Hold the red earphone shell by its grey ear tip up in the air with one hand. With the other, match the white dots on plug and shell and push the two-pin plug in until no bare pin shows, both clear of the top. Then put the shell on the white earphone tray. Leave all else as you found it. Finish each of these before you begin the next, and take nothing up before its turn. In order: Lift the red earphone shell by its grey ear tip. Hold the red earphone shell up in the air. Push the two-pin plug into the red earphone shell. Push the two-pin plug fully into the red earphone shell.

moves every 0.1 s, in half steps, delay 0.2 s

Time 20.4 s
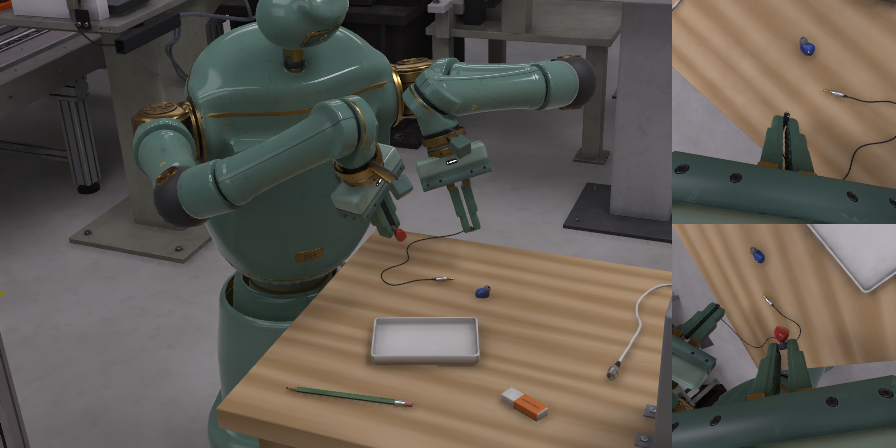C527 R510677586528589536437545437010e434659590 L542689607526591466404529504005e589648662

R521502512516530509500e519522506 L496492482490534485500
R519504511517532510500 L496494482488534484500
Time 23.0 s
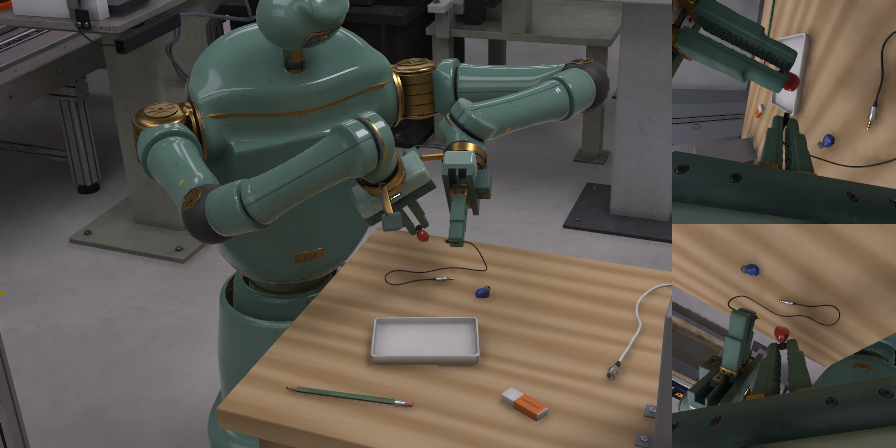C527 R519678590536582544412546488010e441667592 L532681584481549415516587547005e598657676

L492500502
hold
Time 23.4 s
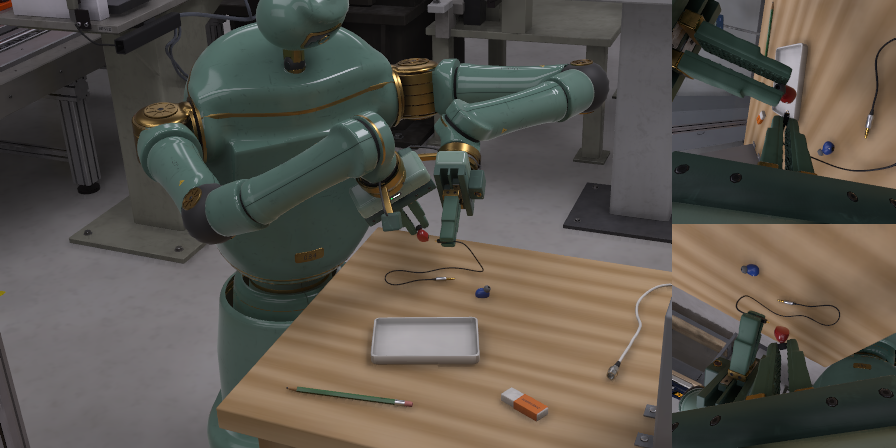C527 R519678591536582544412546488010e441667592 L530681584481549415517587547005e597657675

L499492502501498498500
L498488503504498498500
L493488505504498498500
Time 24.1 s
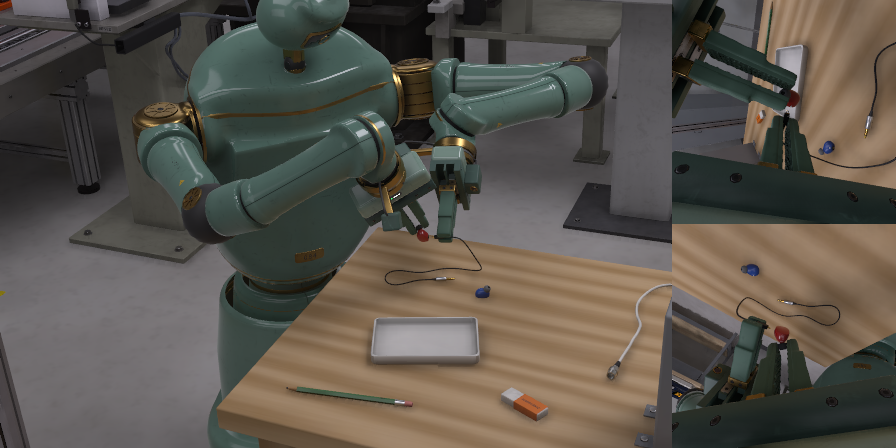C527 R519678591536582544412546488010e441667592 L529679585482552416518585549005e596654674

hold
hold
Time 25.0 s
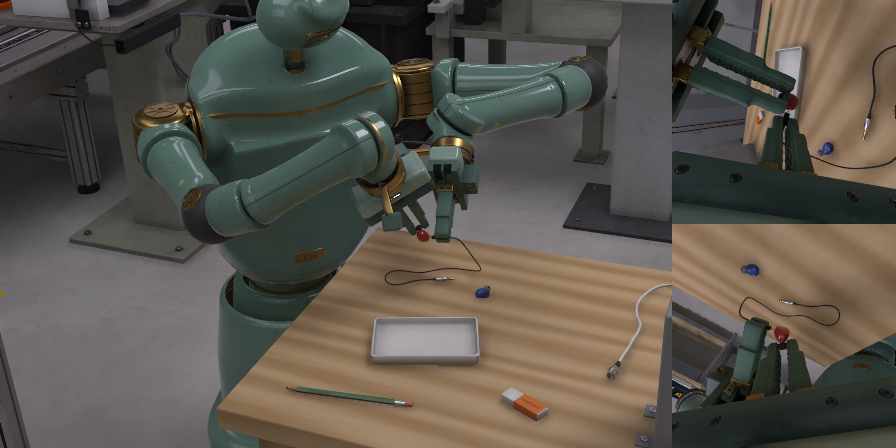C527 R519678591536582544412546488010e441667592 L528679585483552416518585549005e596654673

hold
L494498503
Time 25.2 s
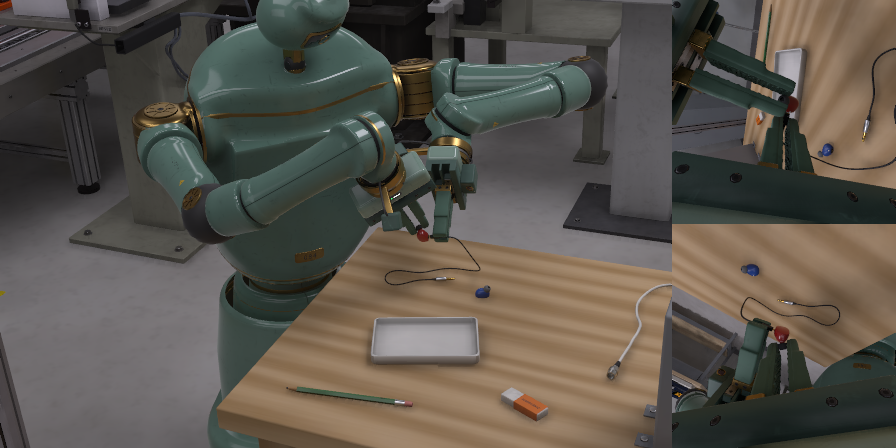C527 R519678591536582544412546488010e441667592 L528679585482552416518585549005e596654673

L491498504501502503500
L488496505502502505500
L485494506502504505500
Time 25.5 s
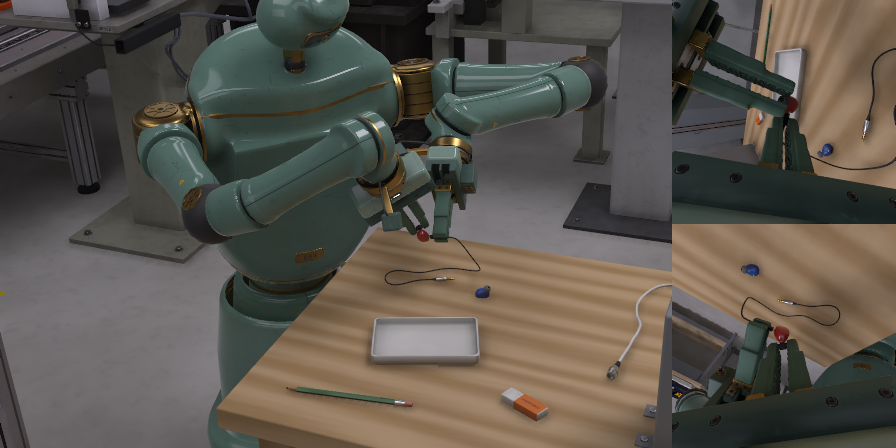C527 R519678591536582544412545488010e441667592 L527679585482552416517585549005e596654673

L481494505500504504500
L481494505499504506500
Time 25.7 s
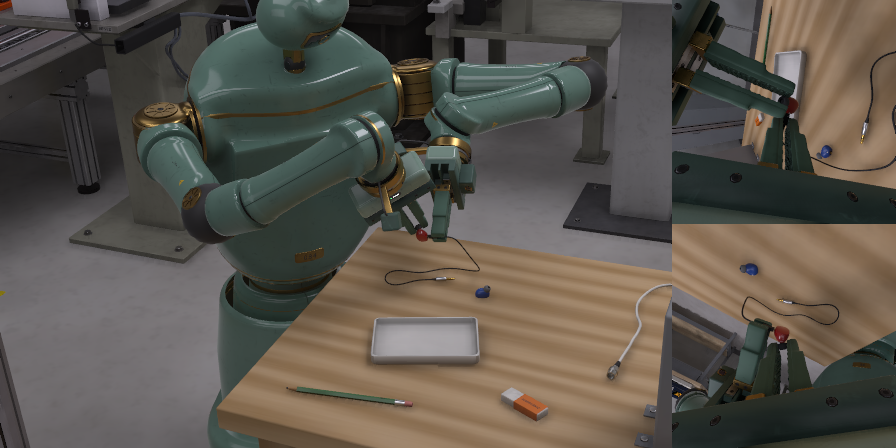C527 R518678591536582545411545488010e441667592 L527679585482552417516585550005e596654672

L483494506500506504500
hold
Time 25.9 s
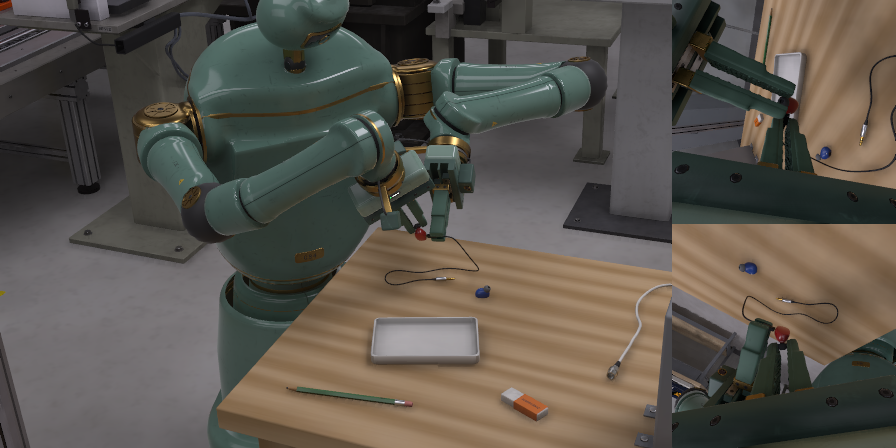C527 R518678591535582545411544488010e441667592 L526679585481552417515585550005e596654672

hold
hold
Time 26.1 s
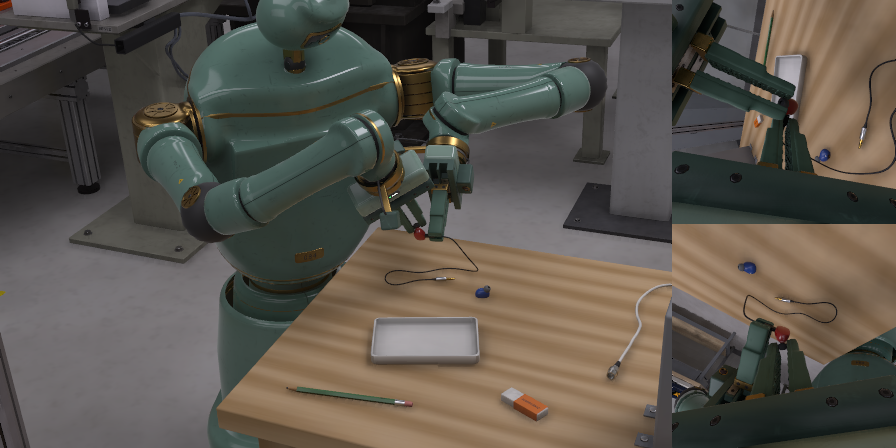C527 R518678591535582545411545488010e441667592 L526679585480552417515585550005e596654672

L491498504
L496500502
L499500502
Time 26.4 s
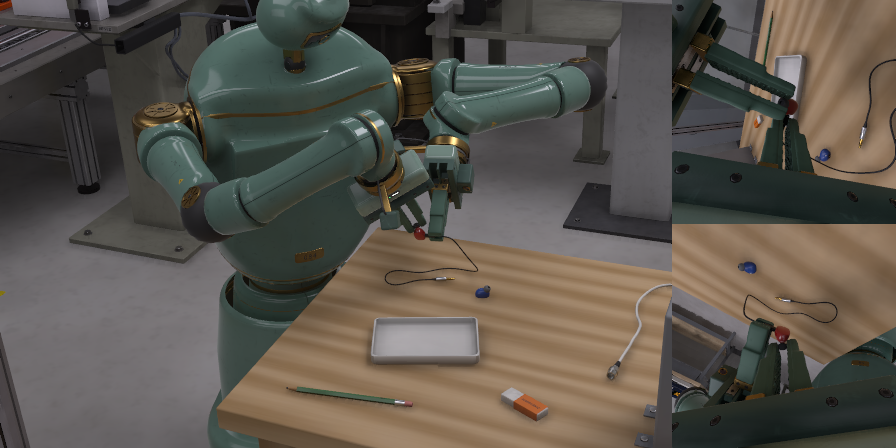C527 R518678591535582545411545488010e441667592 L526679585480552417515585550005e596654672

L499500502
L499500502
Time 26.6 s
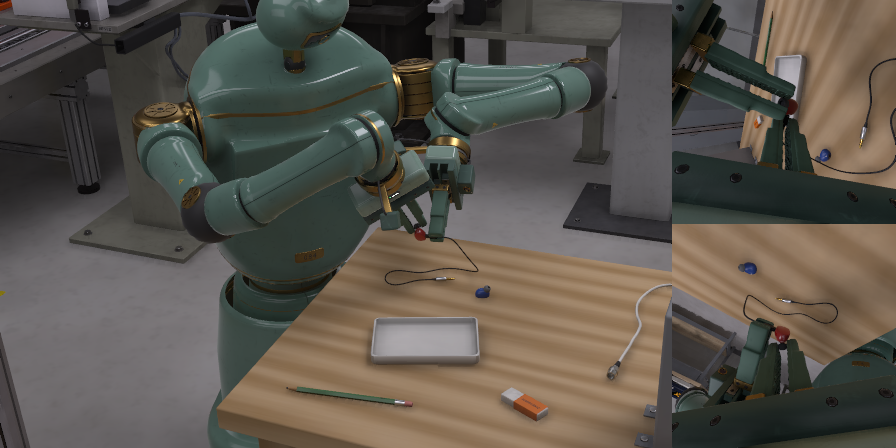C527 R518678591536582545411545488010e441667592 L526679585479552417515585550005e596655673

hold
hold
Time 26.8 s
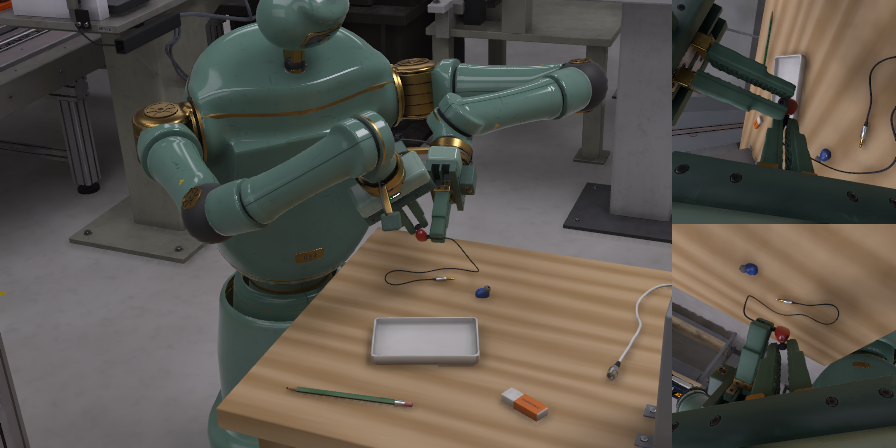C527 R519678591536582544411545488010e441667592 L527679585479552417515586550005e596655673

R502498501
L496498502500500500511
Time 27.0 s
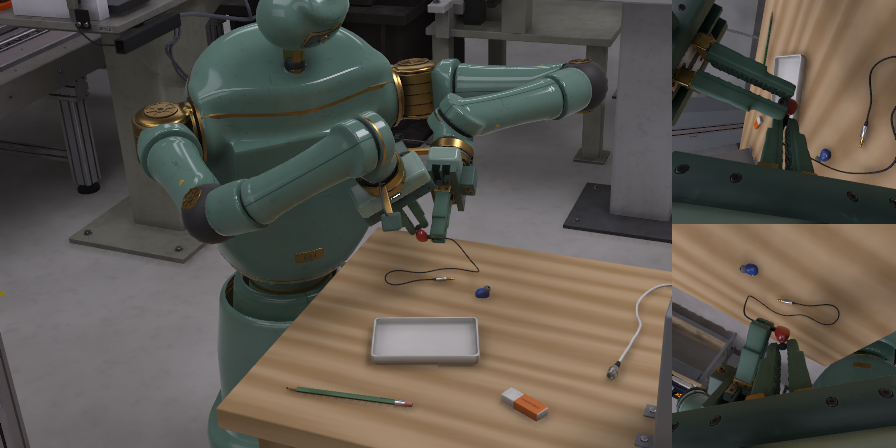C527 R519678591536582544412545488010e441667592 L527679585479552417515586550005e596655673

hold
hold
hold
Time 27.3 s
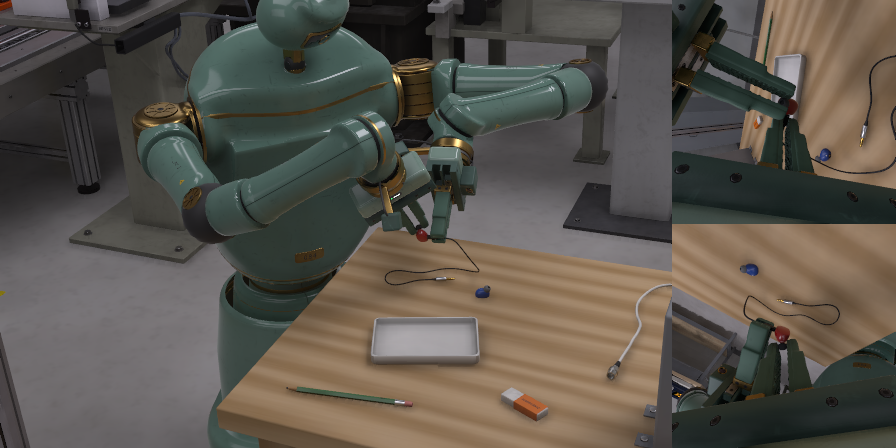C527 R519678591536582544412545488010e442667592 L526679585479552417515586550016e596655673

hold
hold
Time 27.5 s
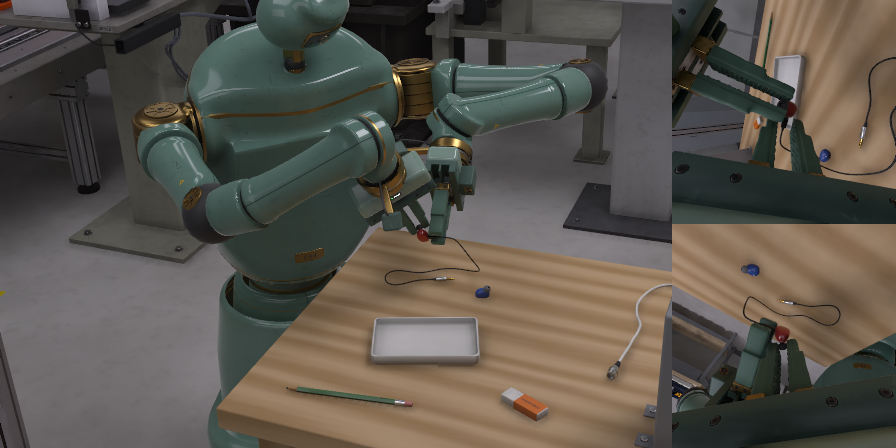C527 R519678591536582544412546488010e442667592 L526679585479552417515586550016e596655673

L501498503499500502484
L502496505
L502494508500500500511
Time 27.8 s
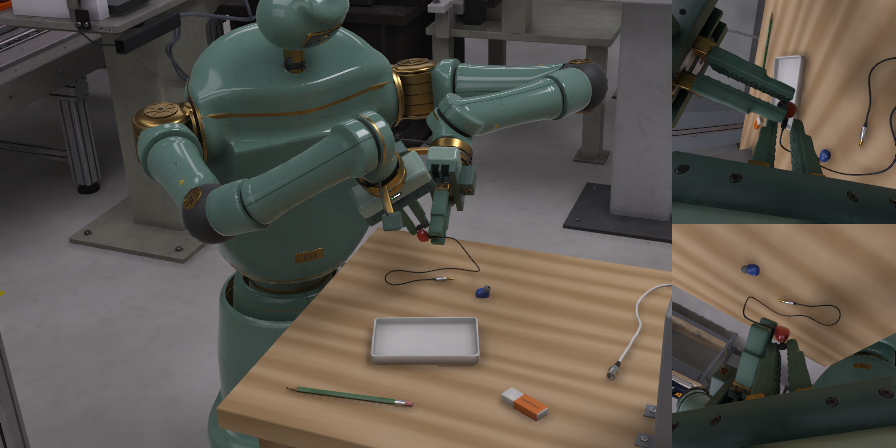C527 R519678591536582544412546488010e442667592 L526679585479552417515586550015e596655673

L505492512
R498500499497500501500 L510486519
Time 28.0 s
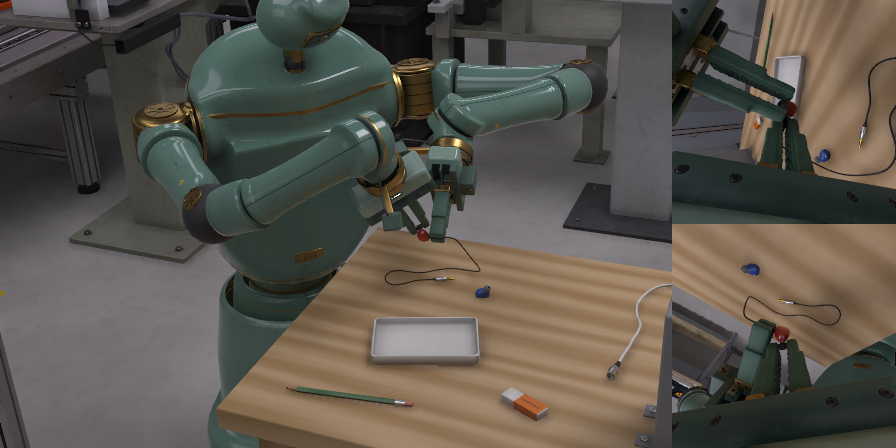C527 R519678591537582544412546488010e442667592 L527679585478551417514586549007e597655674

R498502495496498500500 L516482525500500500514
R496504486491494500500 L528478532
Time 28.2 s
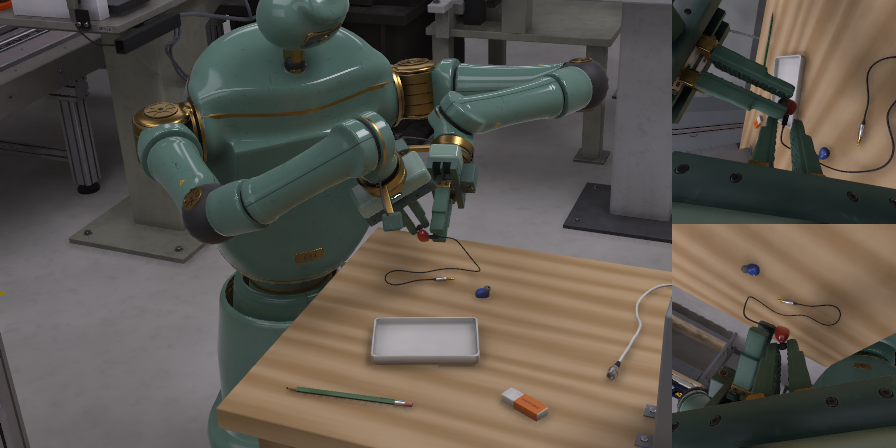C527 R519678591536582544412546488010e442667592 L527678587479552417515586549016e597655676

R494508478484492500500 L537476537
R494512469475488500500 L538474538
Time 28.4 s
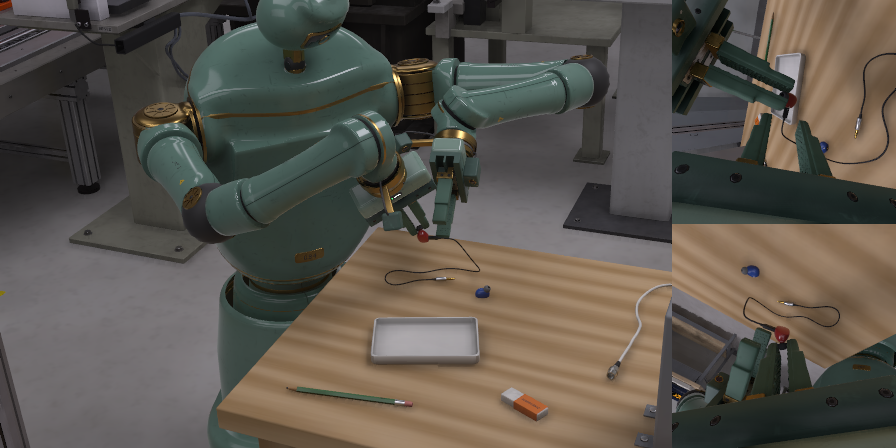C527 R519679590536583543412545486010e441666592 L529676590479552417515586549030e599654680

R492514461470486499500 L536476534
R492514457469484501500 L527482525
